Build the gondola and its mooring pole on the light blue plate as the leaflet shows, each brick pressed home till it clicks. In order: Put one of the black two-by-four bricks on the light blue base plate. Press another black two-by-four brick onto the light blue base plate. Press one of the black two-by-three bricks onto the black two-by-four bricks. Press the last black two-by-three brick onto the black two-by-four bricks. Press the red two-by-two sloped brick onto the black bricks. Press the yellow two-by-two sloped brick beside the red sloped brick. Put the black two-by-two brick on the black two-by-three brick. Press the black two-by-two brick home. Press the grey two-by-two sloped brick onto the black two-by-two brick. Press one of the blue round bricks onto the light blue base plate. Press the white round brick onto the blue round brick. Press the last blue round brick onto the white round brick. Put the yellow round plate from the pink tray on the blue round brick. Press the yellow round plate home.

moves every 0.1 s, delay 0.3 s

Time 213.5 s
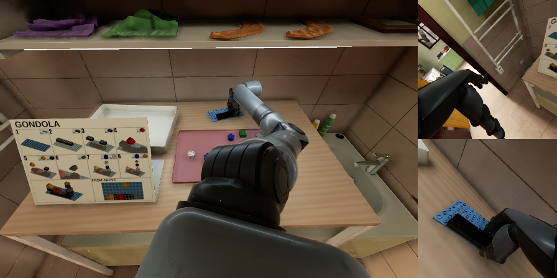C545 R534642447499600504468496595026t516525623i525567625m506567624r486543556e553587335 L373562243500600500596500473096t517513622i529394623m506393625r482393621e408550153 E425545

R500499500502500500500
hold
hold
hold
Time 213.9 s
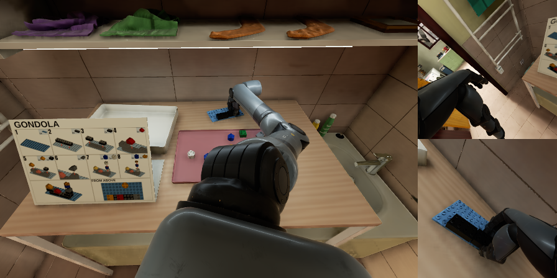C545 R534642447499600504469496595026t516525623i525567625m506567624r486543556e554587334 L373562243500600499596500473096t517513622i529394623m506393625r482393621e408550152 E425545

hold
R500498500
R500496500
hold
R501499500499500501500
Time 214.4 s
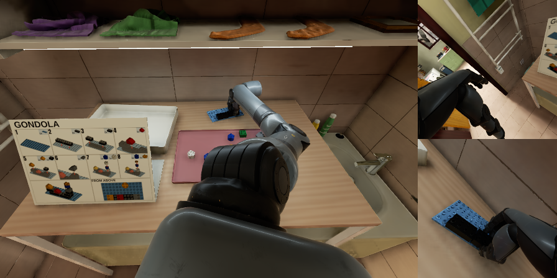C545 R534642447499600505468495595026t516525623i525567625m506567624r486543556e554587334 L373562243500600500596500473096t517513622i529394623m506393625r482393621e408550152 E425545

hold
R501500501499500500500
hold
hold
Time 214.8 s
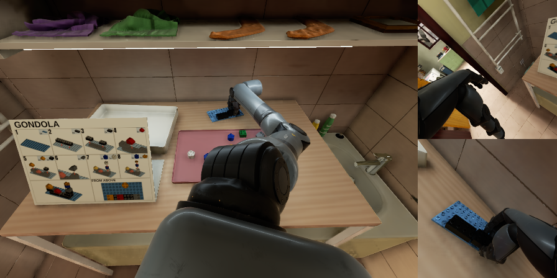C545 R534641447498600504468495595026t516525623i525567625m506567624r486543556e554587334 L373562243500600500596500473096t517513622i529394623m506393625r482393621e408550152 E425545

hold
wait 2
R498500498
R497501497499501500500
hold
